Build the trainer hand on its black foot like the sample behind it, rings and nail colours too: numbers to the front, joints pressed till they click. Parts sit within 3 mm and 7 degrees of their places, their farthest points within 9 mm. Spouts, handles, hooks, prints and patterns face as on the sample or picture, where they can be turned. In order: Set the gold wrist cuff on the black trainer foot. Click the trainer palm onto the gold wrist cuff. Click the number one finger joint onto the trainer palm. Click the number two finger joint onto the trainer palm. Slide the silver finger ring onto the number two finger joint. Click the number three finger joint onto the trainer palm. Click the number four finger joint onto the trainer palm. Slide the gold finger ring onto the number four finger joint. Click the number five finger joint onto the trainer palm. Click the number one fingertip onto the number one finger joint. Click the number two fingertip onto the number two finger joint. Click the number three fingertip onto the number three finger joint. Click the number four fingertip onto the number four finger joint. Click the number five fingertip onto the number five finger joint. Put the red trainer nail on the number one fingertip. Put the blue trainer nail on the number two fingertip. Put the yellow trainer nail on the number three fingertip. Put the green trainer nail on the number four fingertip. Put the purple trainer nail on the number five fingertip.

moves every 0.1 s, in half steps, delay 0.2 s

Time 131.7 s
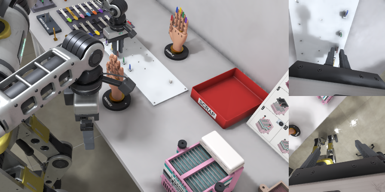C547 R477656368500600500510500400110e430609315 L484734532500600500416500446016e423651557

hold
L500498500
L500488500
L501476496
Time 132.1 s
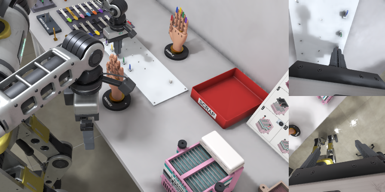C547 R477656368500600500510500400110e430609315 L484734532500600500416500446001e423651557

L499460480
L493446460
L492436437
L490434421
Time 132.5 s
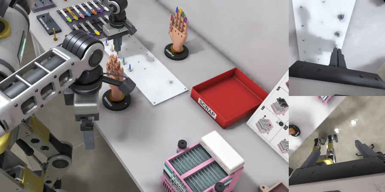C547 R477656368500600500510500400110e430609315 L484728529500600500416500446001e422650558

L490434414e528472490
L490434414
L490432414
L490432414
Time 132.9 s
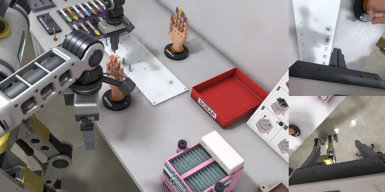C547 R477656368500600500510500400110e430610315 L482713513500600500416500446001e425646557

L490434414
L489436416
L491440424e543454468
L491450434
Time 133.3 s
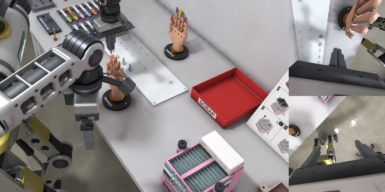C547 R477656368500600500510500400110e429610315 L479699494500600500416500446001e434639552

L495464453
L497480472
L499490487
hold
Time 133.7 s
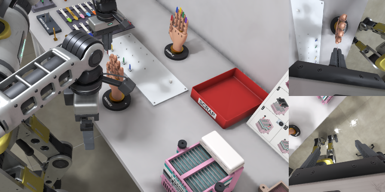C547 R477656368500600500510500400110e429610315 L478689482500600500416500446001e443630545

hold
hold
L500510500
L500520500
L500532500
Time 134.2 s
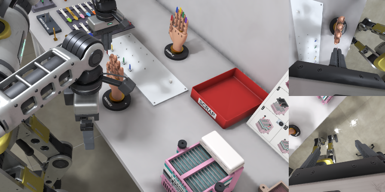C547 R477656368500600500510500400110e429610315 L478689481500600500416500446001e444630544

L500540500
L498538499
L498530499
L502524501
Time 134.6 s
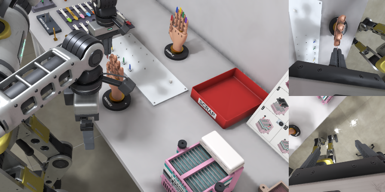C547 R477656368500600500510500400110e429610315 L478695481500600500416500446001e445632545

L503520502
L502520501
L500520500
L500518500
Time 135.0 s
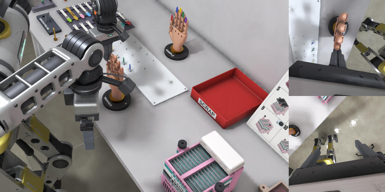C547 R477656368500600500510500400110e429610315 L478700481500600500416500446001e446635545

L500516500
L500512500
hold
hold
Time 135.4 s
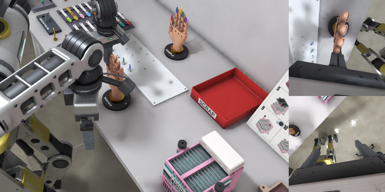C547 R477656368500600500510500400110e429610315 L478703481500600500416500446001e446636545

hold
L502506501
L502502501498500499515
hold
hold
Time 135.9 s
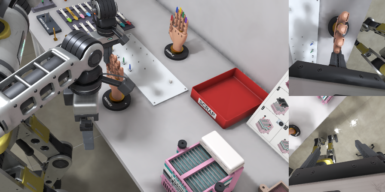C547 R477656368500600500510500400110e429610315 L478703481500600500416500446001e446636545

hold
L500496500
L500490500
L500478500
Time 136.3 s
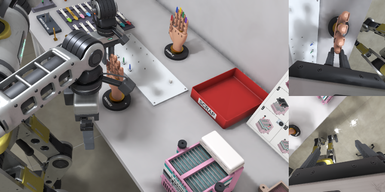C547 R477656368500600500510500400110e429610315 L478703481501600499416500446016e446636545

L502460504e491478499
L509448516
L526464541
L540494563
